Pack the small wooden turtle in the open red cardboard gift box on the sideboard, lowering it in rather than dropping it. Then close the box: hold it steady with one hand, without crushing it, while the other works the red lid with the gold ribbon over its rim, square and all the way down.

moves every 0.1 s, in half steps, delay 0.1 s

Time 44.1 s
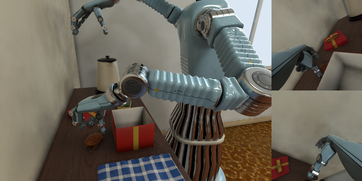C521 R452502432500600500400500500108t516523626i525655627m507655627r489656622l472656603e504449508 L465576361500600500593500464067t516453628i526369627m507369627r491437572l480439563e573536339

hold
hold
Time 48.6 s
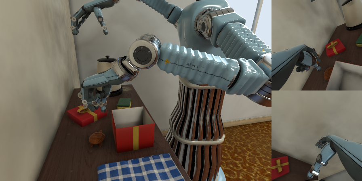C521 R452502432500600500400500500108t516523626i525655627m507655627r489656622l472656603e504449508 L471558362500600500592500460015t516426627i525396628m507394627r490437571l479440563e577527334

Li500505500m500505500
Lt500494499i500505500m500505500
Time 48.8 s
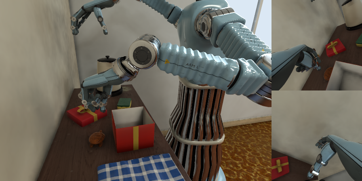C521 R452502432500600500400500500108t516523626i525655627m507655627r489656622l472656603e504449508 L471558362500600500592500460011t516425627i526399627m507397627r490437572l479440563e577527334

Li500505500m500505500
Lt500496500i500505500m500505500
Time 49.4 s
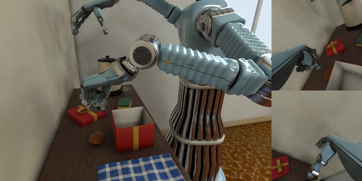C521 R452502432500600500400500500108t516523626i525655627m507655627r489656622l472656603e504449508 L471558362500600500592500460011t516426626i526399628m507398627r490437572l479440563e577527334

L492518501500490500500t500526501i500475500m500476500
L492522501500488500500i500486499
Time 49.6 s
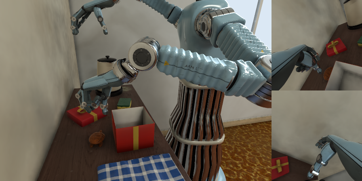C521 R452502432500600500400500500108t516523626i525655627m507655627r489656622l472656603e504449508 L470560362500600500593500464049t516443629i526377628m507377628r490437572l479440563e577528335

L490524502500486500500
L490528504500484500500
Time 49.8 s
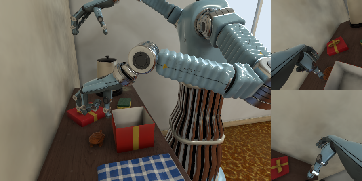C521 R452502432500600500400500500108t516523626i525655627m507655627r489656622l472656603e504449508 L469563363500600500595500470068t516454629i526369627m507370628r490437572l479440563e576530336

L492528503500482500500
L492528503500484500500m500499500
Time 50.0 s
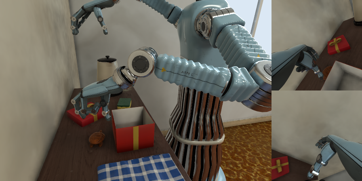C521 R452502432500600500400500500108t516523626i525655627m507655627r489656622l472656603e504449508 L468566363500600500597500476068t516454628i526369627m507369628r490437572l479440563e576533337

L492532501500490500500
L494536501
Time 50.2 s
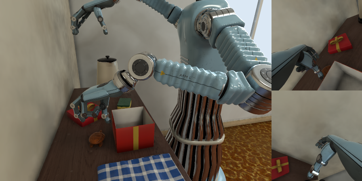C521 R452502432500600500400500500108t516523626i525655627m507655627r489656622l472656603e504449508 L467569363500600500598500480068t516454628i526369627m507369628r490437572l479440563e576534338

L496534501
L498526502
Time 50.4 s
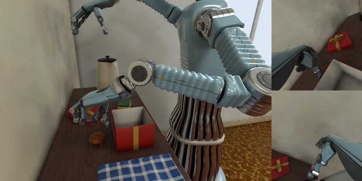C521 R452502432500600500400500500108t516523626i525655627m507655627r489656622l472656603e504449508 L467574363500600500598500480069t516454628i526369627m507369628r490437572l479440563e576537340

L500520500
L502512500
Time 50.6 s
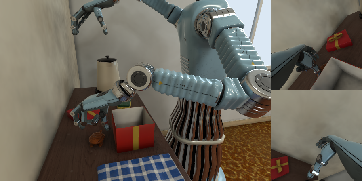C521 R452502432500600500400500500108t516523626i525655627m507655627r489656622l472656603e504449508 L466576363500600500598500480069t516454628i526369627m507369628r490437572l479440563e576538340

L502506500
hold
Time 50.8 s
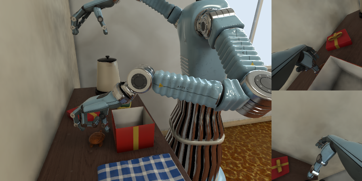C521 R452502432500600500400500500108t516523626i525655627m507655627r489656622l472656603e504449508 L467577363500600500598500480069t516454628i526369627m507369628r490437572l479440563e576538341

hold
L500518502500498500500
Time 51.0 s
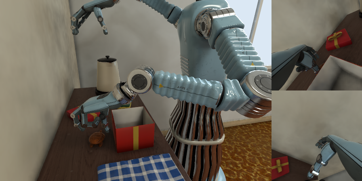C521 R452502432500600500400500500108t516523626i525655627m507655627r489656622l472656603e504449508 L467577363500600500598500480069t516454628i526369627m507369628r490437572l479440563e576538341

L500538502
L500540500
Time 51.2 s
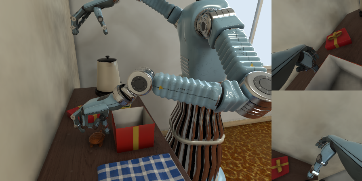C521 R452502432500600500400500500108t516523626i525655627m507655627r489656622l472656603e504449508 L467581363500600500598500481069t516454628i526369627m507369628r490437572l479440563e576540342

L502530500
L502524502
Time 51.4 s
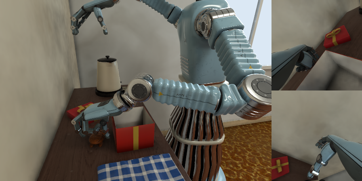C521 R452502432500600500400500500108t516523626i525655627m507655627r489656622l472656603e504449508 L467585363500600500598500481069t516454628i526369627m507369628r490437572l479440563e577542343

L500520502
L500510500
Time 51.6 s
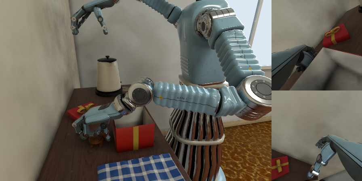C521 R452502432500600500400500500108t516523626i525655627m507655627r489656622l472656603e504449508 L467587363500600500598500481069t516454628i526369627m507369628r490437572l479440563e577542343

hold
hold
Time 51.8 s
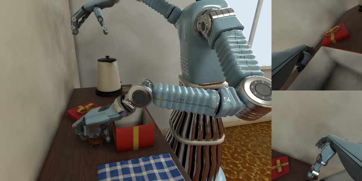C521 R452502433500600500400500500108t516523626i525655627m507655627r489656622l472656603e504449508 L467587363500600500598500481069t516454628i526369627m507369627r490437572l479440563e577543344

L500500500
Lt500495500i500505500m500505500
L500498500
L500496500t500495500i500505500m500505500
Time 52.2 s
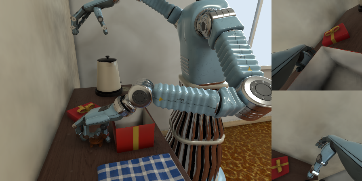C521 R452502433500600500400500500108t516523626i525655627m507655627r489656622l472656603e504449508 L467587363500600500598500481066t516453628i526370627m507369627r490437572l479440563e577543344

Lt500495500i500505500m500505500
Lt500495500i500505500m500505500
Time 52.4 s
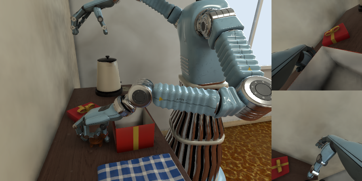C521 R452502432500600500400500500108t516523626i525655627m507655627r489656622l472656603e504449508 L467587363500600500598500481058t516449628i526374627m507374627r490437572l479440563e577543343

Lt500496500i500505500m500505500
Lt500501500i500501500m500505500
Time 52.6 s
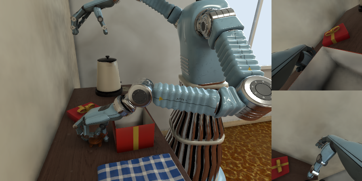C521 R452502432500600500400500500108t516523626i525655627m507655627r489656622l472656603e504449508 L467587363500600500598500481052t516446628i526377627m507377627r490437572l479440563e577543343

Lm500505500
Lt500499500i499501500m500500499
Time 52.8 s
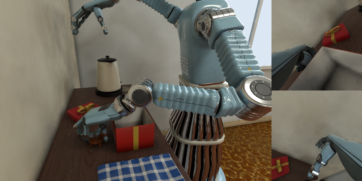C521 R452502432500600500400500500108t516523626i525655627m507655627r489656622l472656603e504449508 L467587363500600500598500481051t516447628i526378627m507380628r490437572l479440563e577543343

Lt500495500i499503500m500500499r500500498l501500498
Lt500492500i499505500m500502499r500500496l501500496
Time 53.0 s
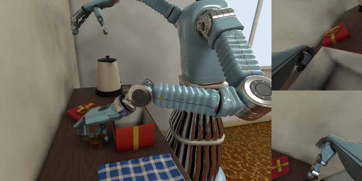C521 R452502432500600500400500500108t516523626i525655627m507655627r489656622l472656603e504449508 L467587363500600500598500481051t516447628i525378627m507380627r490437572l479440563e577543343

Li500505500m500504500
Lt501493500i500505500r500500496l501500496
